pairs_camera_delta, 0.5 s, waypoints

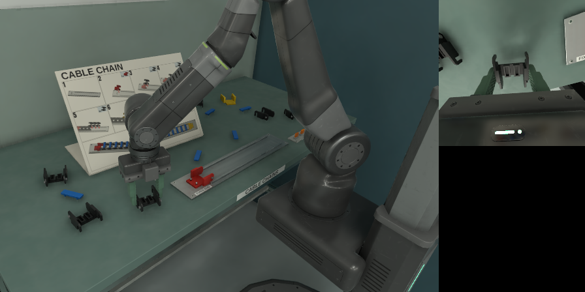R -181 123 820, -8 85 52, 85 -21 48, 56. Base. Camera 593, 8 -85 -52

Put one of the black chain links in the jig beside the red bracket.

position x=+59 y=-59 z=+35 rotation rx=+1.9 ry=-30.8 rz=-18.1 grip=-10 | base forward=+0 left=+0 turn_left=+0.0
